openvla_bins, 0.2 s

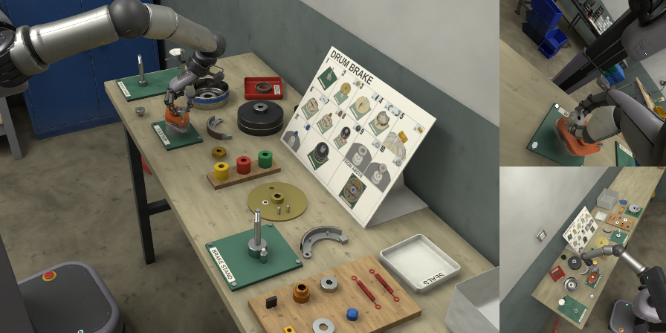R -187 -158 1558, 0 81 59, -97 13 -19, 21, tips 13 24 104, 20 57 105, 5 57 105, -8 36 47. Base. Camera 898, 0 -81 -59

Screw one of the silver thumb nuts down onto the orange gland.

127 133 132 128 129 129 18 128 128 128 128 128 128 128 128 128 128 128 128 128 128 128
